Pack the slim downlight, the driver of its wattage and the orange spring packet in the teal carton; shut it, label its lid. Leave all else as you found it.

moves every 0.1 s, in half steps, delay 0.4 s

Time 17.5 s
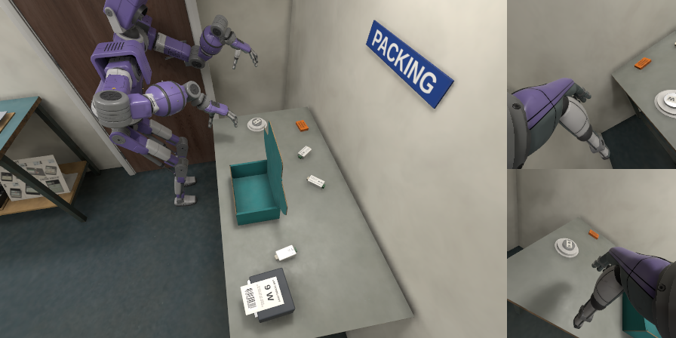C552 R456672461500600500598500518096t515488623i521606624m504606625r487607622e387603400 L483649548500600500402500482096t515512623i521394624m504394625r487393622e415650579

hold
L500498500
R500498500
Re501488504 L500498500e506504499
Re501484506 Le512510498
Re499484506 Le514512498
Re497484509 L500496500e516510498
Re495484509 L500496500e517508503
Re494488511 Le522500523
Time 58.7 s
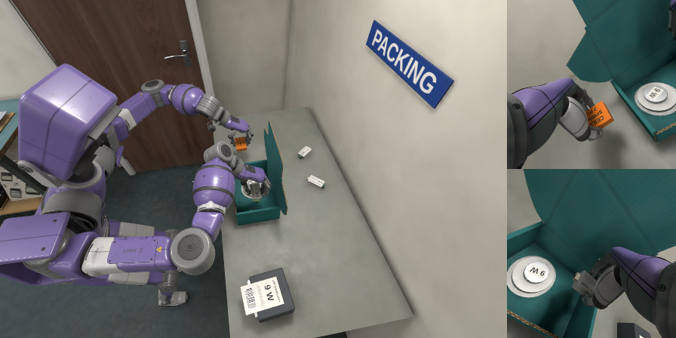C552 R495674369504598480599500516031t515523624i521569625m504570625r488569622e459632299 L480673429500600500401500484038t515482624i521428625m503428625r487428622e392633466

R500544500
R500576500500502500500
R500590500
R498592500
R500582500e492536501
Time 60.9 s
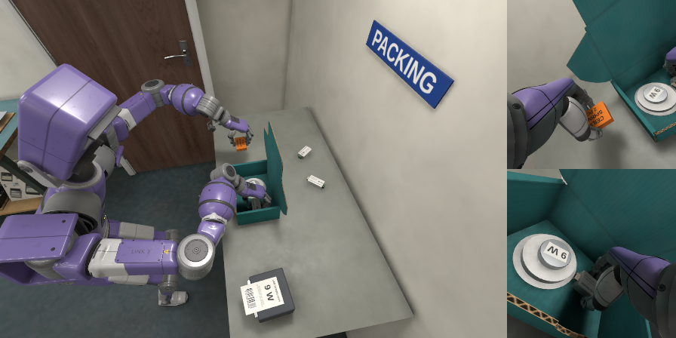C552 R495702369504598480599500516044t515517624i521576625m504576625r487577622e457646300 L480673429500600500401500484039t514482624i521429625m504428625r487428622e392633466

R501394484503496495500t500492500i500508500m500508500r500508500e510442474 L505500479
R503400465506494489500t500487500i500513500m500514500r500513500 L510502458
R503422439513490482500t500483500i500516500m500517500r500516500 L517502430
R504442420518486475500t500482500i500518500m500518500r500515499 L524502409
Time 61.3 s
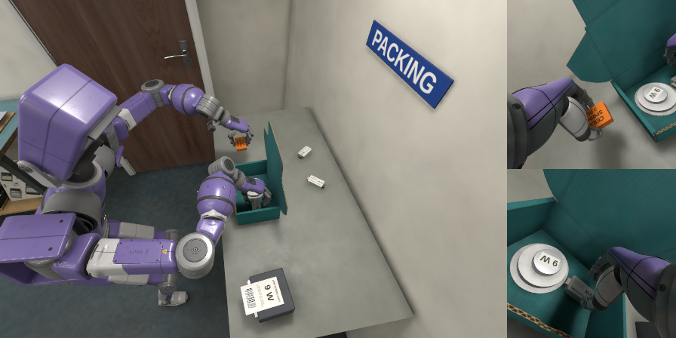C552 R495687369504598480599499516045t515517624i521577625m504577625r487577622e458639299 L480673429500600500401500484039t514482624i521429625m504428625r487428621e392633466

R506460410520484473500t501484499i500513500m500516500r500513499 L526504397
R506466410520486473500r500509500e459500367 L526504397e581508451
R504468410520486473500i500504499r500506500e447500369 L527504399e578504445
R504468412520484473500t500498500r500504500e433504373 L527502399e576504440
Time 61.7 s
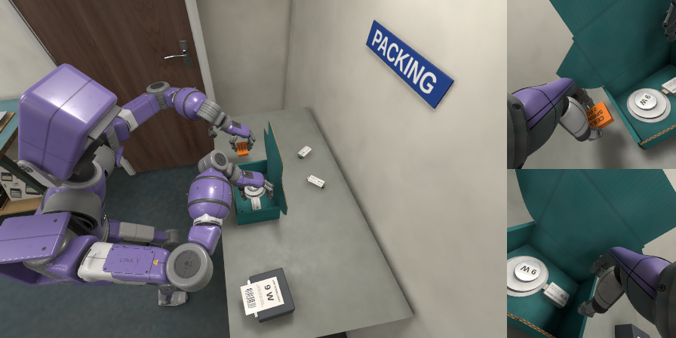C552 R496670358517598489596485522082t515499624i521596626m504595625r487595622e458633282 L483673416500600500401500484039t515482624i521429625m504428625r487428621e401635461

R510470420520484473500e425508386 L526504397e573506434
R515472431520486471500e426508404 L527504399e568506429
R524474450519486469500 L527504399e563502427
R534478468517486469500 L524504407
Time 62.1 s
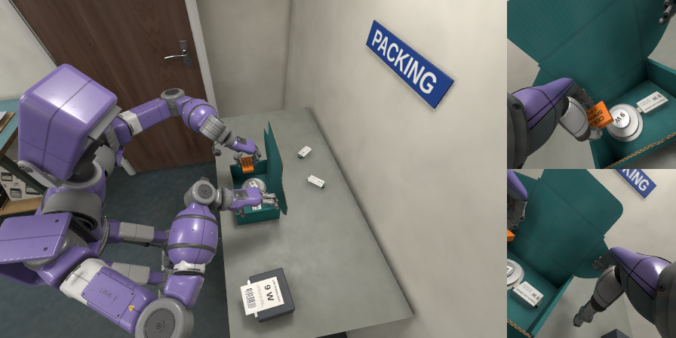C552 R497663341537593506588463529096t515489623i521604625m504605625r487605622e447634255 L488674395500600500401500484039t515482624i521428625m504428625r487428621e417637450

R543480489517486469500 L519502428
R551484504517488469500 L513502451
R559484517517488467500 L506500477t501482497r501501500
R565486524515488469500
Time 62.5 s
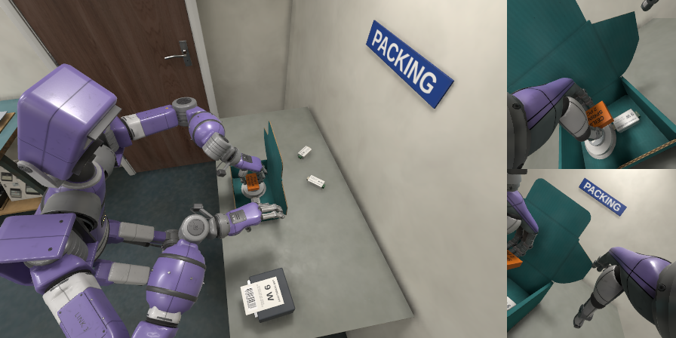C552 R503657330554581522575441531096t515488623i521605625m504605625r487606622e434636240 L493675375500600500401500484039t515482624i521428625m504428625r487428621e430637436

R577490528512490476500e526538538
R586494533507494483500e538528551
R573496529505498491500e536516547
R554498522
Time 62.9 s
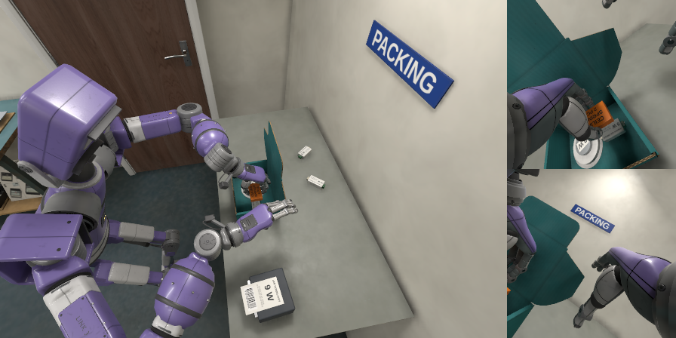C552 R515653333568564536557423529096t515489623i521605624m504605625r487606622e434643241 L495675368500600500401500484038t515482625i521428625m504428625r488428621e434638430

R526498510
hold
hold
R500500500
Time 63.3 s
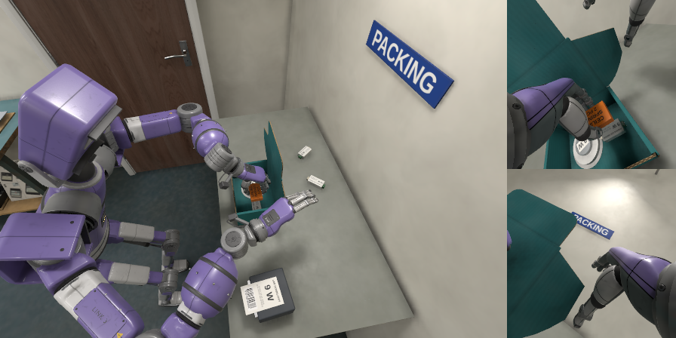C552 R530652339571557540550418528096t515489623i521605624m504605625r487606622e441646250 L495675368500600500401500484038t515481625i521428625m504428625r488428621e434638430

L500504500
L500518500
L500536500
L500558500
L500574500
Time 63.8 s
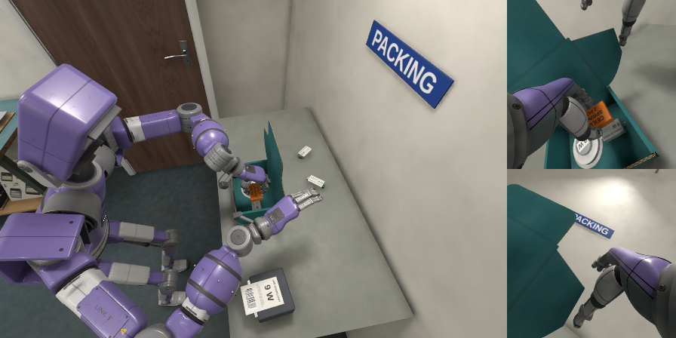C552 R531652339571557540550418527096t515489623i521605624m504605625r487606622e441647251 L495675368500600500401500484038t515481625i521428625m504428625r488428621e433638430

L500572502
L500560500e494524499
L500542500
L500530500t501487498i500508498m500504499r500501500
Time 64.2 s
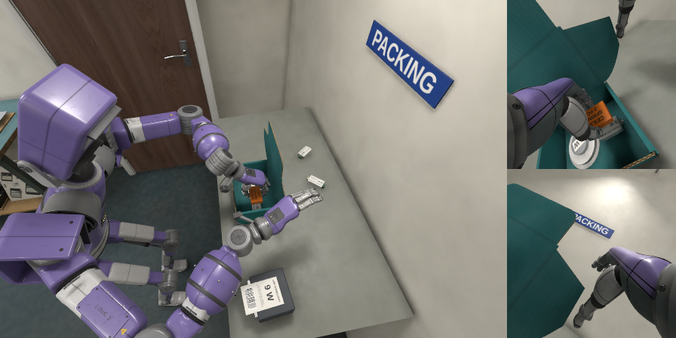C552 R531652339571557540550418527096t515489623i521605624m504605625r487606622e441647251 L495684368500600500401500484038t515481625i521428625m504428625r488428621e432644430

L500516500t500496500i500503500m500501500
Lt500501500i500499500m500499500r500499500
Lt500501500i500498500m500498500r500498500
Lt500501500i500498500m500498500r500497500
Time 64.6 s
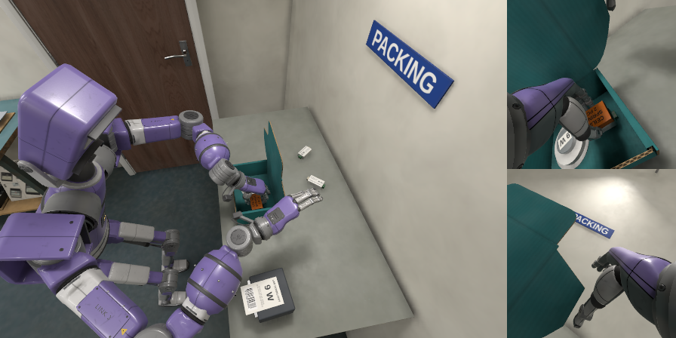C552 R531652339571557540550418527096t515489623i521605624m504605625r487606622e441647251 L495695368500600500401500484038t515481625i521428625m504428625r488428621e431648430

Lt500502500i500498500m500497500r500497500
Lt500505500i500494500m500495500r500494500
Lt500504500m500495500
Lt500502500m500496500r500496500
hold
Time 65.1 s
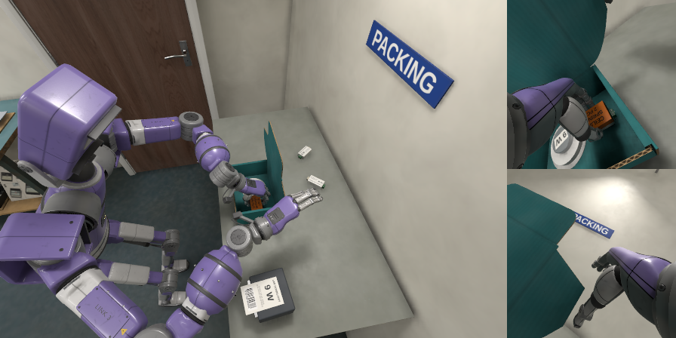C552 R531652339571557540550418527096t515489623i521605624m504605625r487606622e441647251 L495696368500600500401500484043t515484625i521426626m504426625r488425622e431648430

Lt500499500
hold
hold
L500476500
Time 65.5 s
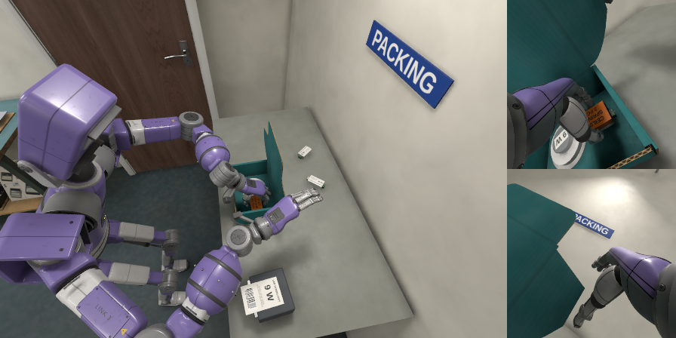C552 R531652339571557540550418527096t515489623i521605624m504605625r487606622e441647251 L495696368500600500401500484052t515487625i521420626m504420625r488420622e431648430

L500450500
L500416502
L498400502499502496500t500503500i500497500m500497500r500497500e509448507
L497394507500506486500t500508500i500491500m500492500r500491500e501448518
L494398511500508476500t500513500i500486500m500486500r500486500e489456532
L490414514501510467500t500517500i500484500m500483500r500485500
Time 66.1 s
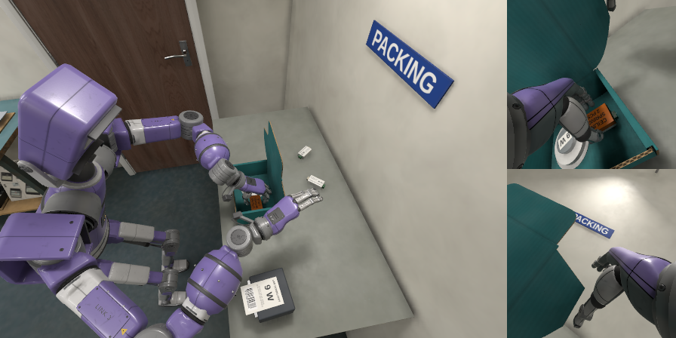C552 R531652339571557540550418527096t515489623i521605624m504605625r487606622e441647251 L495689368500600500401500484052t515487625i521420626m504420625r488420622e432644430

L490432516500510464500t500517498i499487500m500483500r500486500
L490446516500512464500i499492500
L491448518498512462500i500494499r500493500
L490450516498512464500r500496500
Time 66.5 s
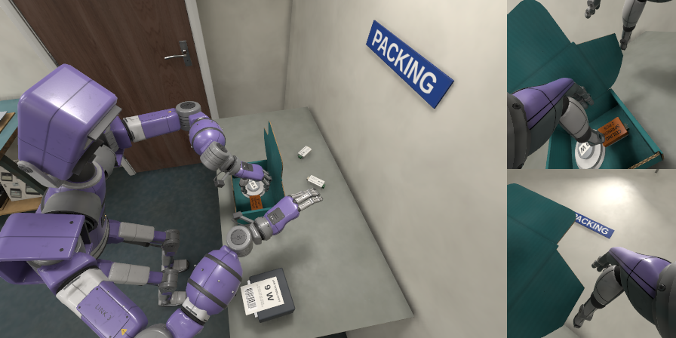C552 R531652339571557540550418527096t515489623i521605624m504605625r487606622e441647251 L495671369510600499401509487067t515494625i521412626m504412625r488411622e431637434

L492452515500512464500m500499500
L492450515500512464500e465498534
L491450518498512464500e461498534
L491450518498512462500e459502535
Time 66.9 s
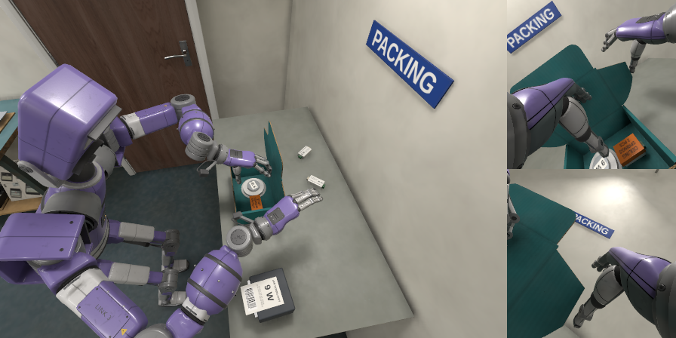C552 R531652339571557540550418527096t515489623i521605624m504605625r487606622e441647251 L494658372535594497407535495096t515510623i521398625m504396626r488397622e425635442

L493452517500512462500
L497454517500510464500
L505452517500510464500
L530460522499510468500
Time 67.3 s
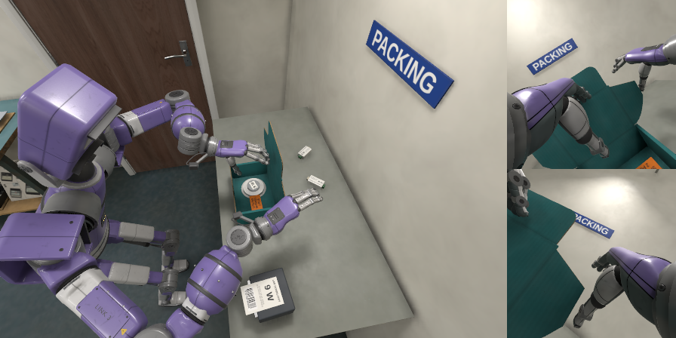C552 R531652339571557540550418527096t515489623i521605624m504605625r487606622e441647251 L492645376560579492421561503096t515511623i521395625m504395626r488395622e416635452

L556468524500510474500
L576482522499506484500e509504493
L579498514e524500484
L560514509
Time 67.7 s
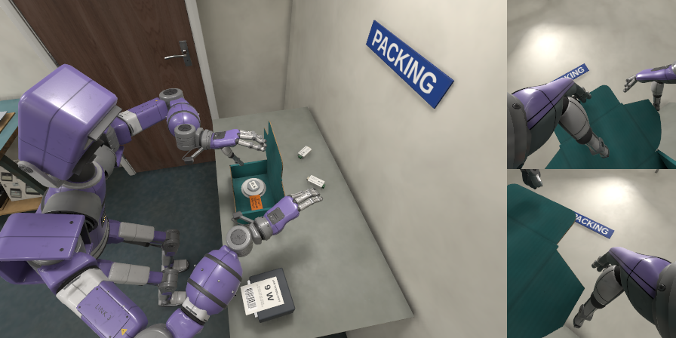C552 R531652339571557540550418527096t515489623i521605624m504605625r487606622e441647251 L493635379578561487440579508096t515511623i521395625m504395626r488395622e409638456

L533524505
L513520504
hold
hold
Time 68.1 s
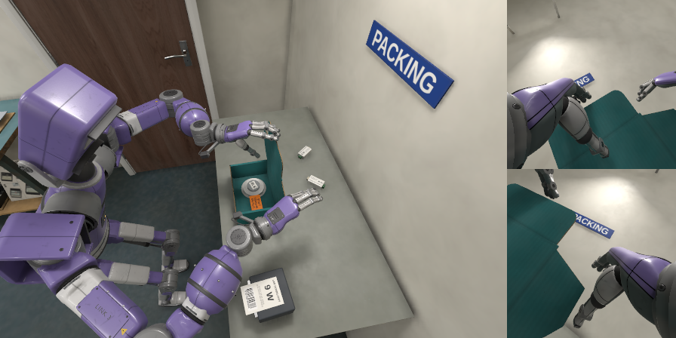C552 R531652339571557540550418527096t515489623i521605624m504605625r487606622e441647251 L508632383583553484448585510096t515511623i521395625m504395626r488395622e412639454

hold
hold
hold
hold
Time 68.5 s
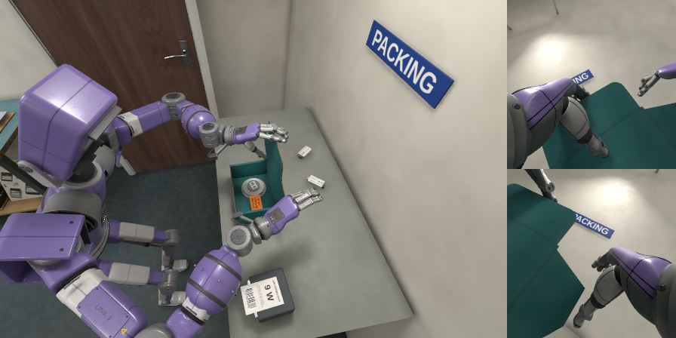C552 R531652339571557540550418527096t515489623i521605624m504605625r487606622e441647251 L511635384583553484448585510096t515511623i521395625m504395626r488395622e412641453

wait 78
L500508500
L498514498
L488514498
L473508496
L463512494i500503501
L456518491i499504502
R500500500 L452528491i499505502e478510512
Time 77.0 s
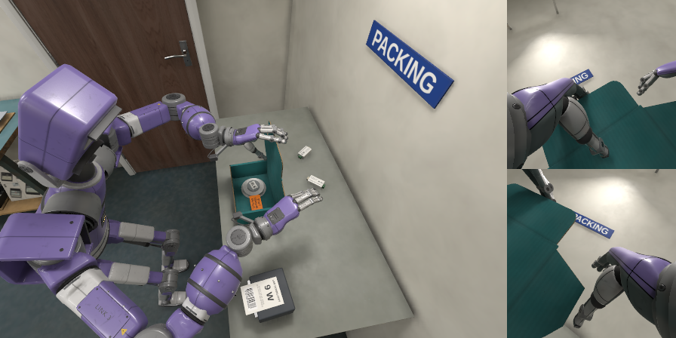C552 R531652339571557540550418527096t515489623i521605624m504605625r487606622e441647251 L511636383583553484448585510096t515511623i521393624m504395626r488395622e412642454

L448542492i500507503e474516512
L452560491i500510504e473526508
L461576494i500513505e473536506
L470582505i499517506e467534507
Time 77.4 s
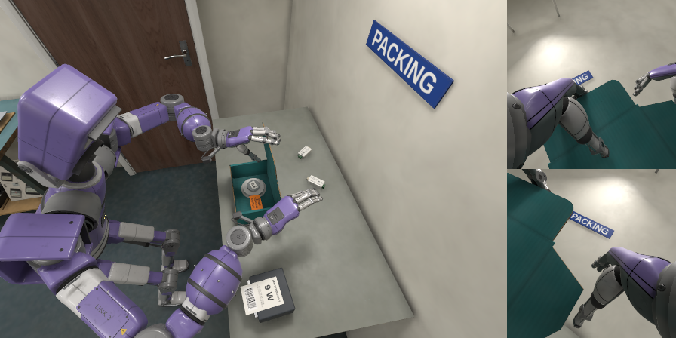C552 R531652339571557540550418527096t515489623i521605624m504605625r487606622e441647251 L503638382584552484448585510096t515511623i521389622m504395626r488395622e408644456

L478582514i499515505e465530508
L488566512e472526504
L499564506e485528496
L515566504e496528490
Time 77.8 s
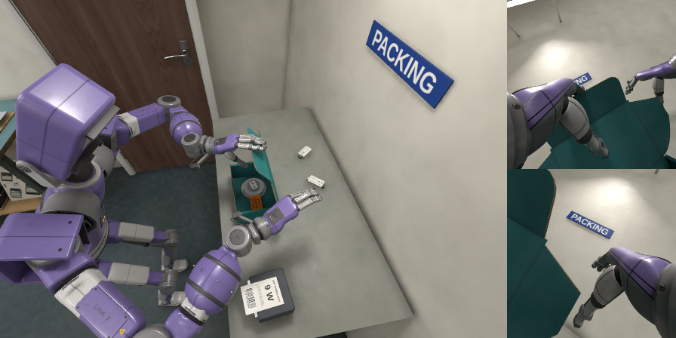C552 R531652339572557540550418527096t515489623i521605624m504605625r487606622e441647251 L492647381584552484449585510096t515511623i522393624m504395626r488395622e402649457

L523566504e500524490
L511540504m500508502e501508496
L494504501i499512504m500514503r500510503e499488506
L490466500m500513502r500509503e504474510
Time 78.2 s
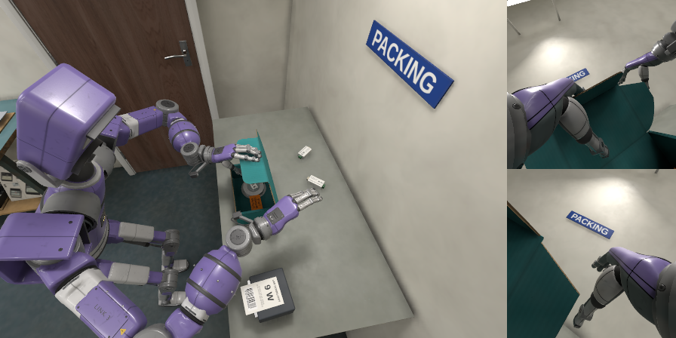C552 R530651339572557540550418527096t515489623i521605624m504605625r487606622e441647251 L490657382585551484450586510096t515511623i521393624m504391625r488393621e398653458

L491450506i500505501m500510501r499506502e500466514
L487448534i500503501m500507501e476456528
L480450566i500501500m500501500r500499499e444444541
L480456590i499499500m500496500r500497499e422440545
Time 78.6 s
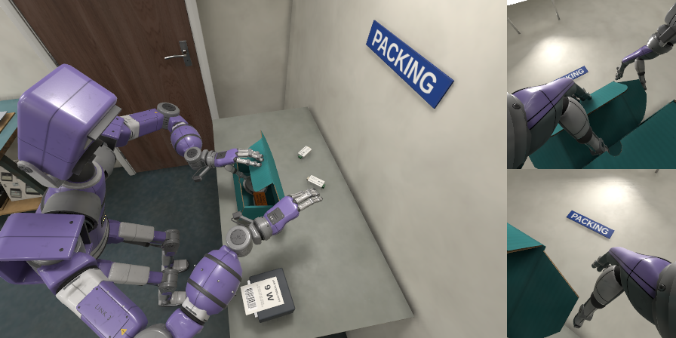C552 R531652339571557540550418527096t515489623i521605624m504605625r487606622e441647251 L490660383584551484450586510096t515511623i521400626m504392625r488393621e398654458

L489468599i500494498m500494499e418448535
L512488603500500502500i500493498e431460525
L532502602501500504500
L544512598501500504500i500497499
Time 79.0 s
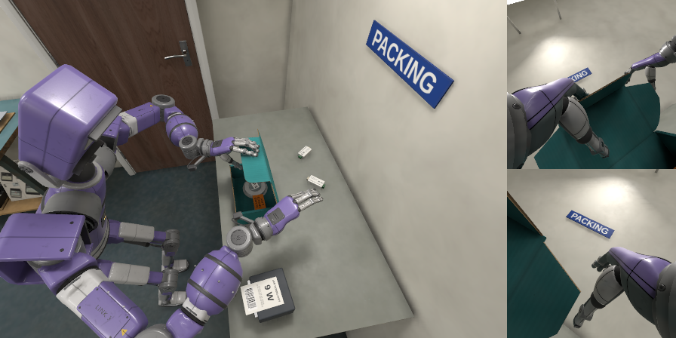C552 R531652339571557540550418527096t515489623i521605624m504605625r487606622e441647251 L487650391583553484448585510094t515511623i521403627m504400626r487397622e389644465

L548516598501500504500
L549518595501500504500
L554516587501500504500
L571512564
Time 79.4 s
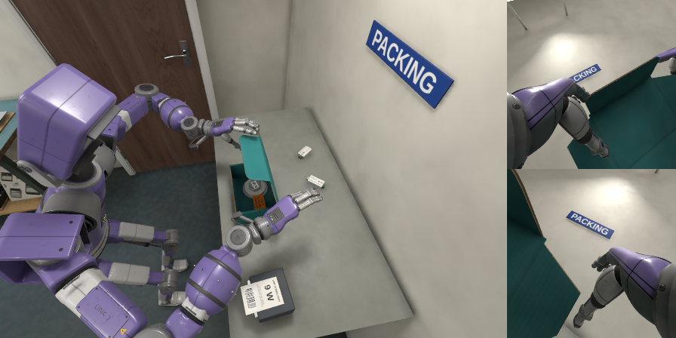C552 R531652339571557540550418527096t515489623i521605624m504605625r487606622e441647251 L491648412582555484446584510096t515511623i521396625m504395625r487395622e378638468

L583506538500498502500
L575502513
L555500501
L528500498
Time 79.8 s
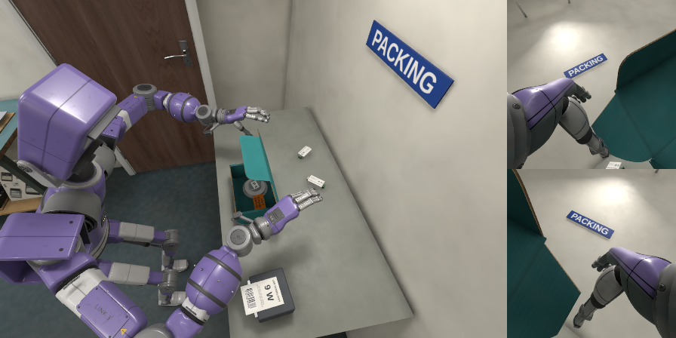C552 R531652339571557540550418527096t515489623i521605624m504605625r487606622e441647251 L502651431581557484444582511096t515511623i521395624m504395625r487395622e382641467

hold
hold
hold
hold
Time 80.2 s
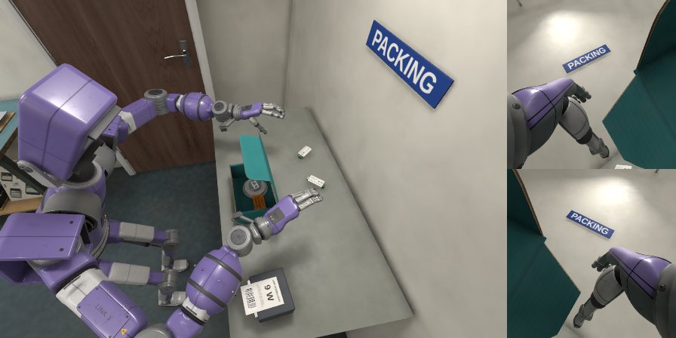C552 R531652339571557540550418527096t515489623i521605624m504605625r487606622e441647251 L515652434580558485443582511096t515511623i521395624m504395625r487395622e392643464

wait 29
R483500495 L482500499
R462500488500498500500 L459500498e466490513
R438500479 L431500499e437480522
R430498477 L422500496
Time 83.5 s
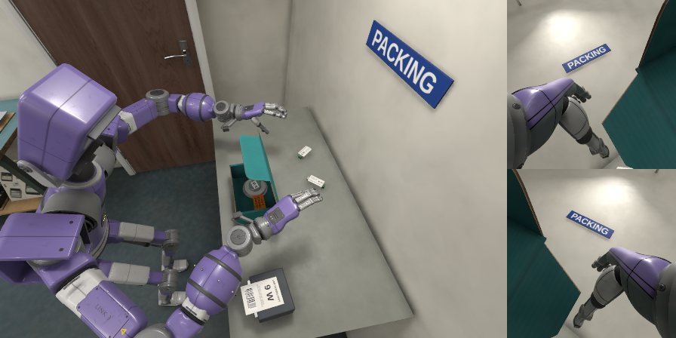C552 R531652339571557540550418527096t515489623i521605624m504605625r487606622e441647251 L515652434580557485444582511096t515511623i521395624m504395625r487395622e392643464

R464500491 L459500494500498500500
R511500508500498500500 L507500495
R540502520 L538502498
R537502514 L538504500
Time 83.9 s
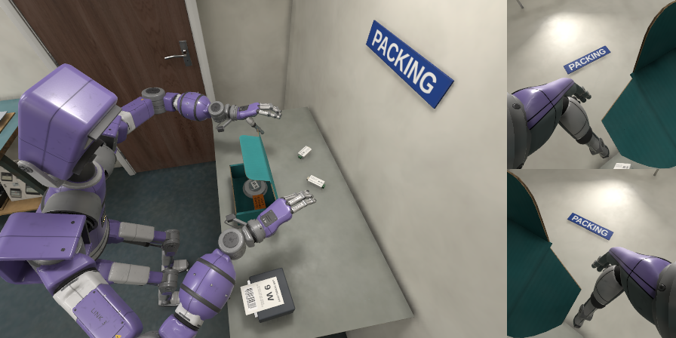C552 R522652337571557541550418528096t515489623i521605624m504605625r487606622e436647245 L506652433581557485444582511096t515511623i521395624m504395625r487395622e381640467

R518500509 L522498501
hold
hold
hold
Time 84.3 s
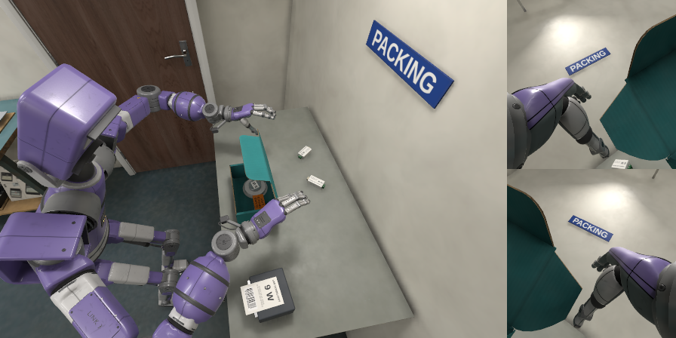C552 R523652337571557541550418528096t515489623i521605624m504605625r487606622e437647246 L506652433581557486443582510096t515511623i521395624m504395625r487395622e383640467

hold
hold
hold
hold
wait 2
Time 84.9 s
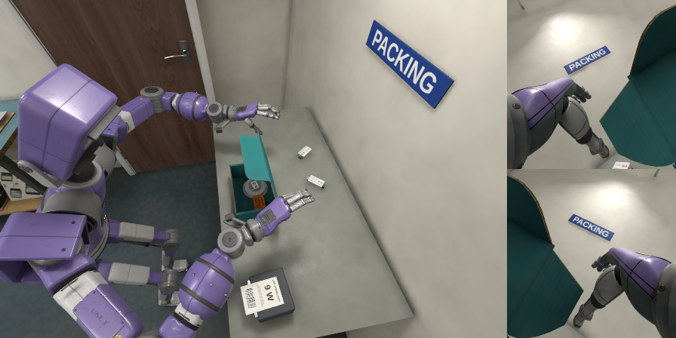C552 R525652339571557541550418528096t515489623i521605624m504605625r487606622e439647248 L509652433581557486444582510096t515511623i521395624m504395625r487395622e386641466

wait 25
R500500512500502500500e507496507 L508500489500502500500
R495500521 L513500478
R484500517500502500500 L498500476500502500500
R469500507 L475500484
R454498505 L457500482
R447498510 L453500473t503500500
R447500521500500502500t505501501 L456500464498500502500t506500501
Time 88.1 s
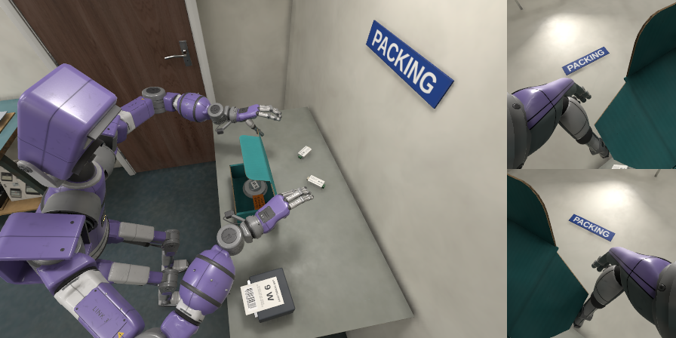C552 R524652341571557541550418528096t514489623i521605624m504605625r487606622e440647249 L510652429581557485444582511096t514511623i521395624m504395625r487395622e388641466

R446500531499500504500t508502501e505498505 L460500454499500504500t509499501
R448502545497500507500t513503502e517496518 L468500440499502506500t513497502
R457502547497502509500t512503502e525496529 L477500441499500508500t513495502
R467504550497500509500t508502501 L485502444500498510500t509496501
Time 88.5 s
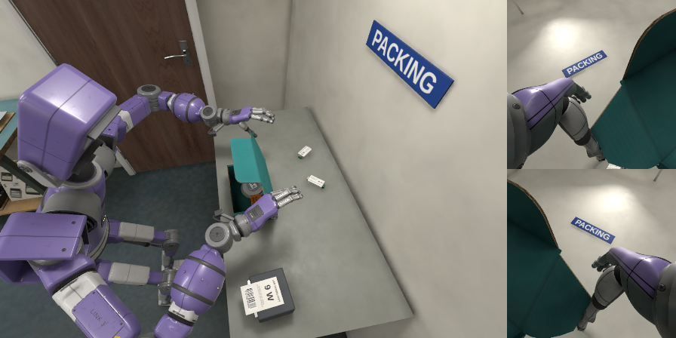C552 R515652342572557540550418528096t506486621i521605624m504605625r487606622e437648247 L501652426580558486443582512096t506514621i521395624m504395625r487395622e381639468

R475500548495500509500t506502501 L491502445502498510500t507496501
R481502549495500509500t503502501 L498504448502500512500
R490502550495500509500 L507504452502502510500t505497500
R514512536499498504500t502503501 L524512472501504506500e535500490
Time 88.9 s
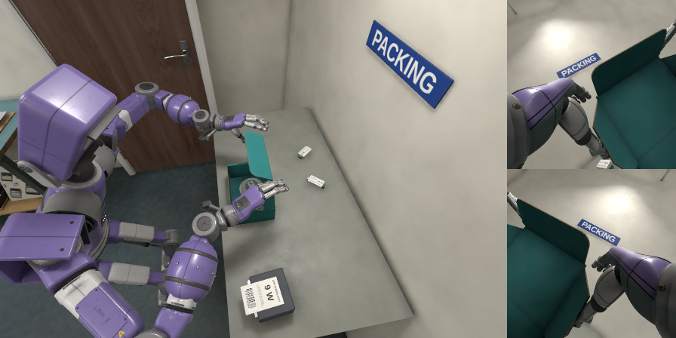C552 R506652351568562539554421530096t518488623i521605624m504605625r487606622e441647251 L496652415577562485439579512096t517511623i521395624m504395625r487395622e382637468

R531520519500494500500t501503501 L537520490500506500500t502498500e533506489
R515526504505494493500 L518524499497504492500t501499500e507522495
R485524494510498484500t500501500 L486524500495502483500t500499501
R464524489515500479500t499500500 L462526500494500475500
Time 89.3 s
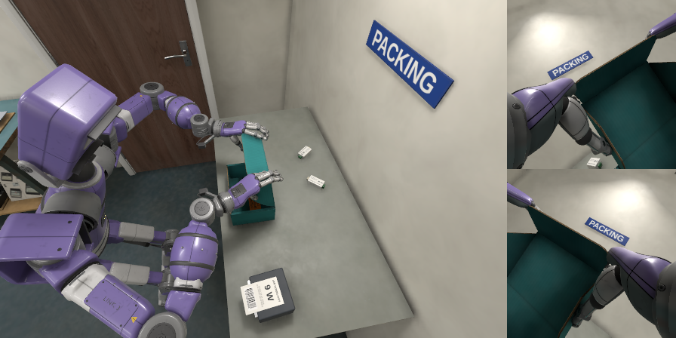C552 R504653360565566537557425533096t518489624i521605624m504605625r487606622e446647259 L497653406573567485435575514096t521509623i521395624m504395625r487395622e389636466

R462528488516502475500i500498501e461558484 L458528501494500473500t500498501i500502501
R461534486516502475500t500499500 L458534501493498471500t498498500i500503501
R461538486512500474500i500497501 L460538500498500472500t497498500
R460542480492498477500 L456542503515502479500i500505502
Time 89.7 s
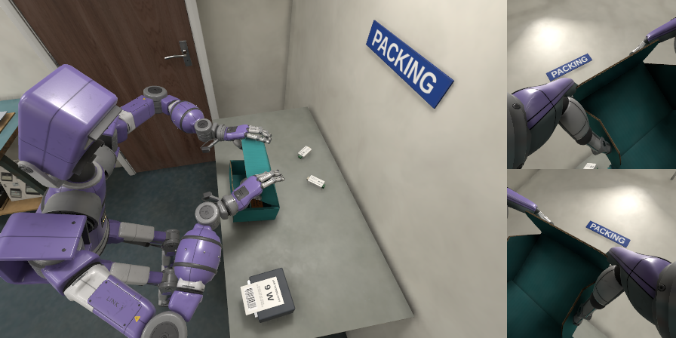C552 R503657360569558543550419530096t517490624i521607624m504605625r487606622e443655258 L496657405579558482443581513096t520508623i521393624m504395625r487395622e387643466

R466536477473498480500i499496501 L461536510533502489500t499498500
R481526481474500488500 L475526510528500496500i500506502
Ri499497501
Rt499500500 L501508504502500502500t500501500
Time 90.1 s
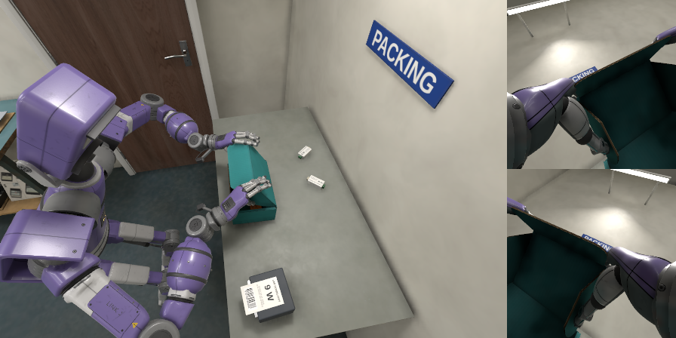C552 R495663357578543546534410526096t515489623i522607624m504605625r487606622e434664254 L487663406588543482459590515096t516507623i521393624m504395625r487395622e379649465

R502502500500500500500 L503506504t500503501
Lt499504501i499503501
Lt500503500
Li499502500
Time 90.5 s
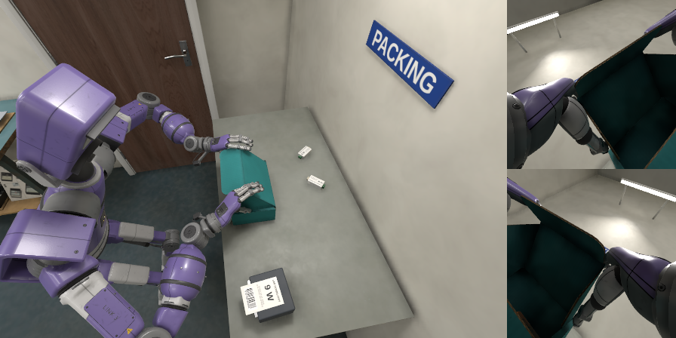C552 R492666355580543541529411536096t516489623i521605624m504605625r487606622e433663252 L484665407589543487461589525096t516506623i521396625m504395625r487395622e376648466

hold
Lt500501500i500502500
Li500503501
Ri500499500 Li500506502
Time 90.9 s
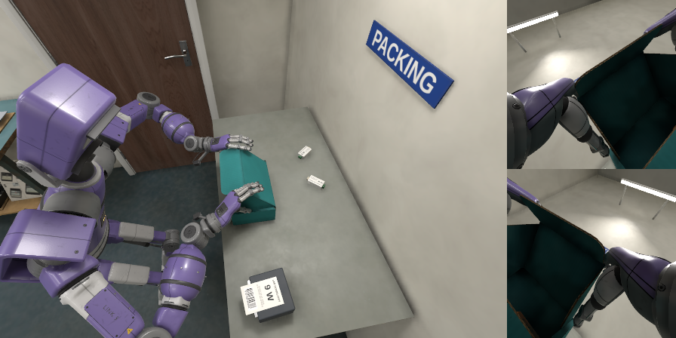C552 R492666355580543541529411536096t515489623i521604625m504605625r487606622e433663252 L484666407589543487461589526096t515511623i521397625m504395625r487395622e376648466

R502500498t500502501i500497501m500497500r500497500 Li500506502
R500486488499502508500t500508501m500491500r500491500
R497466478499502518500t500512501i500499501m500488500r500488500
R492450477496504527500t500511501m500494500r500494500e519440477
R487444484491504534500t500503501i500496500m500502500r500498500
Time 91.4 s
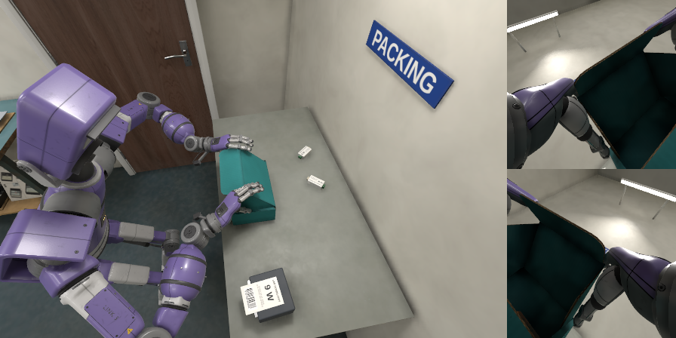C552 R492666355580543541529411536096t515489623i521603625m504605625r487605622e433663251 L484666407589543487461588526096t515511623i521401626m504395625r487395622e376648466

R483444493488504538500t500494499i500501500m500498500r500498500
R480448499488502538500t499498498i501497499m500495500r500495500
R480452503486502541500t500500499i501495499m500495500
R483456507486502541500i500492499m500496500
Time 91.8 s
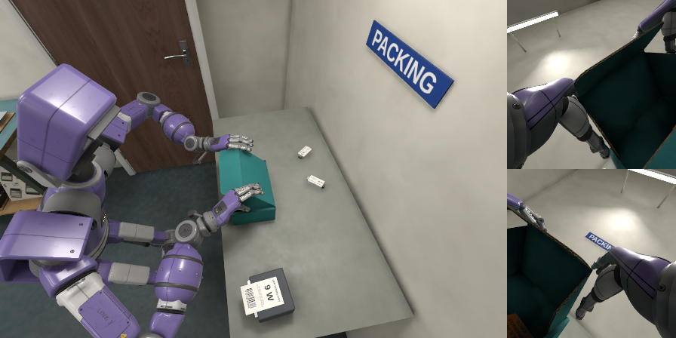C552 R491659351574555538542417537082t516501627i521601626m504595625r487595622e434657248 L484666407589543487461588526096t515511623i521402626m504395625r487395622e376648466

R484462513484502539500t500503499i500498499e536428533
R487468522484502539500t500504500i500498500 Li501502500
R491478532482502537500t500501500i500499500
R494486541482500537500t500507501i500494500m500498500
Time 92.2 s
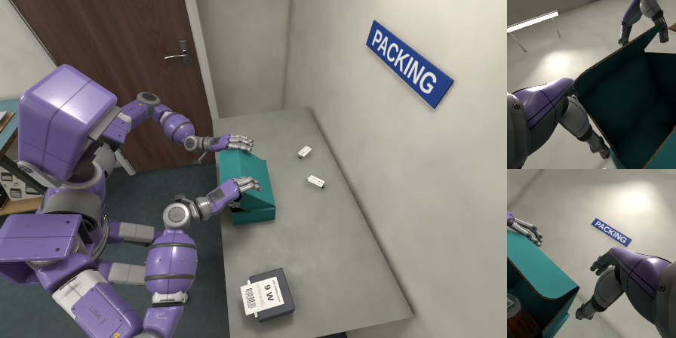C552 R486648350555578530565438543079t515499625i521592626m504592625r487591622e442639250 L484666407589543487461588526096t515511623i521402626m504395625r487395622e376648466

R496494553482500537500t500502500i500499500m501500500
R500502563481500535500t500505500i500499500m500499500 Li500502501
R501508569479500536500t500499499i500502500m500501500
R503510570477500534500e526468601 Li499503501
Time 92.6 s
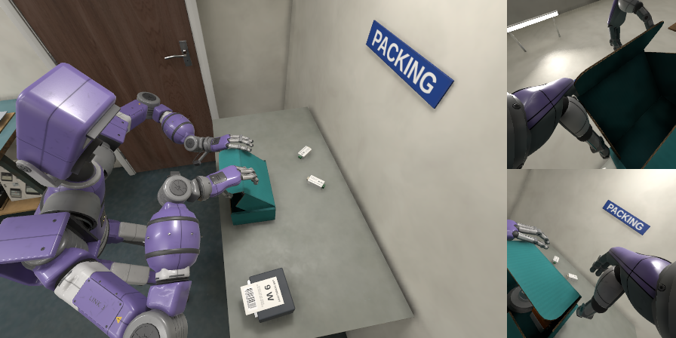C552 R483644356532593519579463549073t515502625i521590626m504590625r487591622e451627261 L484666407589543487461588526096t515511623i521403626m504395625r487395622e376648466

R503510570477500534500e518470604 Li499504501
R503512570479500534500t500499500i500501500e511472608
R497522569484502529500
R490536564487502522500 L502502502500500502500
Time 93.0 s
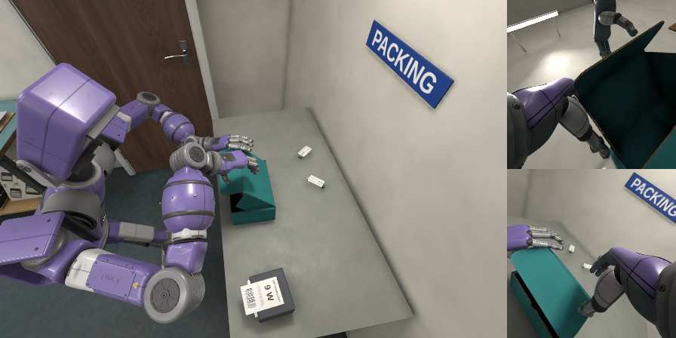C552 R482645368507600505585491552070t515505624i521589626m504590625r487591622e457621280 L484666407589543487461588526096t515511623i521402626m504395625r487395622e376648466

R486542551492500511500 L502490510499504506500i500502500
R487536532 L501476518498506512500
R492520515 L501470522496504523500
R497508505 L503472520497500531500i500497499
